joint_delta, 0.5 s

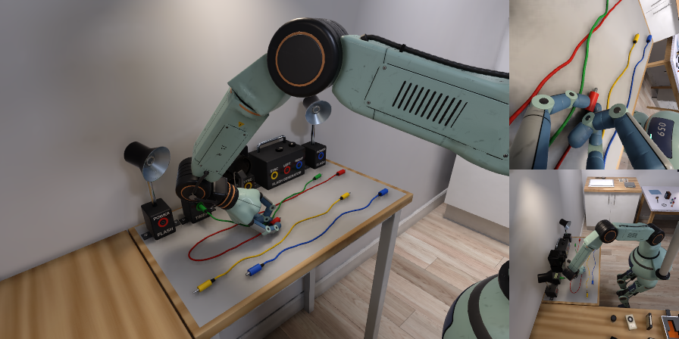R joints -26 57 77 142 -78 32, 468 88 14, -18 -71 -68, -92 -12 37, 16, tips 0 -16 136, -18 -11 96, -8 8 146. Torso joints 279. Base. Camera -32 488 494, 73 -51 -46, -60 -80 -6

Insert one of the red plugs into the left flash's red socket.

R477436528481476461485t500508495i500500501m504489496
